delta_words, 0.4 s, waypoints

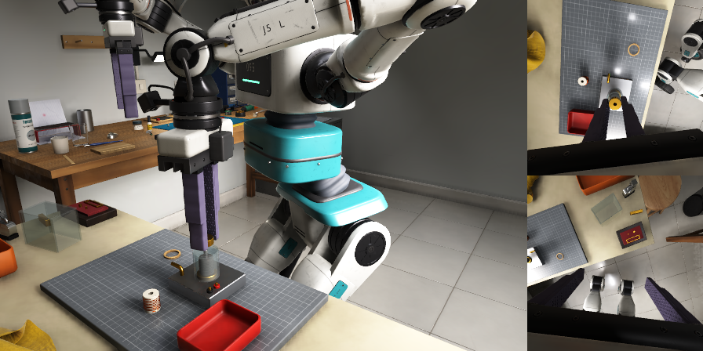R -288 115 820, 0 100 0, -42 0 91, 128. L -90 264 522, 0 100 0, 35 0 94, 25. Base. Camera 364, 0 31 95, 100 1 0

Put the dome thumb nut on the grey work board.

R right 0 L up 10 close 25 B500500500
